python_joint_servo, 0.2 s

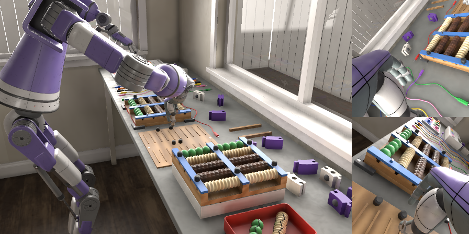R joints 75 49 -81 91 100 -50 -64, 435 -138 39, 0 0 -100, 0 100 0, 21, tips 15 22 124, 15 71 125, 7 44 74, -10 40 66. L joints 58 107 -63 126 96 -25 -14, 350 358 196, 0 0 -100, -86 51 0, 61, tips 15 -9 124, 21 -85 125, 4 -85 125, -12 -85 122. Torso joints 467. Base. Camera 41 -1385 611, 29 87 -39, 95 -32 -1
right.servo_j([1.308, 0.856, -1.414, 1.583, 1.747, -0.866, -1.113])
right.gripper.move(0.021)
right.move_thumb(0.015, 0.022, 0.124)
right.move_index(0.015, 0.071, 0.125)
right.move_middle(0.007, 0.044, 0.074)
right.move_ring(-0.010, 0.040, 0.066)
left.servo_j([1.011, 1.869, -1.099, 2.202, 1.675, -0.433, -0.248])
left.gripper.move(0.061)
left.move_thumb(0.015, -0.009, 0.124)
left.move_index(0.021, -0.085, 0.125)
left.move_middle(0.004, -0.085, 0.125)
left.move_ring(-0.012, -0.085, 0.122)
torso.move(0.467)
base.move(0.000, 0.000, 0.000)

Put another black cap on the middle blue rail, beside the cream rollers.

right.servo_j([1.304, 0.849, -1.414, 1.571, 1.746, -0.863, -1.119])
right.gripper.move(0.015)
right.move_thumb(0.015, 0.027, 0.124)
right.move_index(0.014, 0.067, 0.125)
right.move_middle(0.006, 0.043, 0.073)
left.move_ring(-0.012, -0.084, 0.122)
